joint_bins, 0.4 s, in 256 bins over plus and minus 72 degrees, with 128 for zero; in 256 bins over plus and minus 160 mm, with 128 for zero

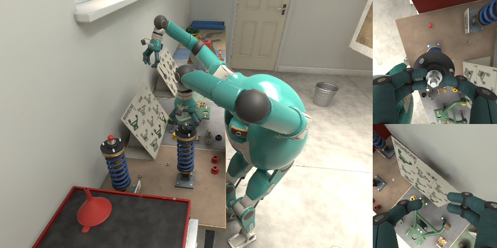R joints 144 124 -86 101 106 -102 91, 381 -515 408, 36 6 -93, 17 -98 0, 42, tips 0 -30 129, 12 29 130, -12 29 130. L joints 142 45 -88 100 -58 85 35, 403 -13 322, 0 0 -100, 68 -74 0, 26, tips 0 22 129, 12 -21 131, -12 -21 130. Torso joints 417. Base. Camera 741 686 895, -36 -73 -58, -90 44 0

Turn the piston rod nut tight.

128 128 128 128 128 128 128 86 128 128 128 128 128 128 128 128 128 140 127 112 128 138 118 211 53 128 128 128 128 128 128 128 128 128 128 128 128 128
